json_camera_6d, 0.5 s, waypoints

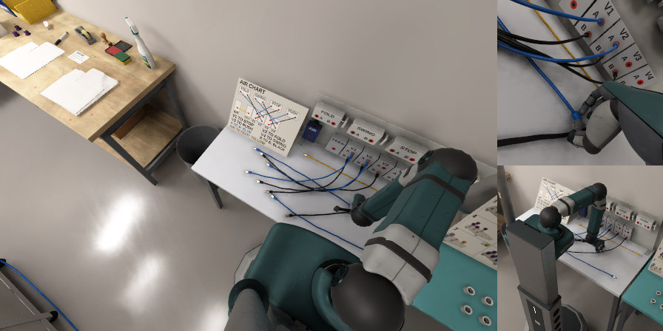R 494 200 1009, 12 50 86, 54 -76 37, 5, tips 18 32 105, 18 60 107, 6 44 73. Base. Camera 1846, 0 -44 -90
{"arm": {"position": [0.494, 0.200, 1.009], "rotation": [-0.833, -0.419, 0.362, 0.541, -0.755, 0.370], "gripper": 0.005, "thumb": [0.018, 0.032, 0.105], "index": [0.018, 0.060, 0.107], "middle": [0.006, 0.044, 0.073]}, "base": [0.000, 0.000, 0.000]}

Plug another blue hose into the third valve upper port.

{"arm": {"position": [0.512, 0.184, 1.020], "rotation": [-0.844, -0.390, 0.368, 0.519, -0.769, 0.374], "gripper": 0.005, "thumb": [0.018, 0.032, 0.107], "index": [0.018, 0.062, 0.108], "middle": [0.006, 0.043, 0.074]}, "base": [0.000, 0.000, 0.000]}
